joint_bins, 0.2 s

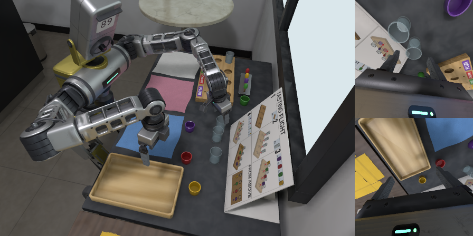R joints 128 45 -108 97 -63 97 -131, 430 -213 995, 0 0 -100, 0 100 0, 110. L joints 105 20 -103 74 91 -91 105, 553 135 882, 15 21 -97, -80 60 0, 72. Torso joints 272. Base. Camera 697 -627 1665, -28 62 -73, 90 43 1

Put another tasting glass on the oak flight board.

128 128 128 128 128 128 128 255 126 129 127 128 126 130 128 168 128 128 128 128
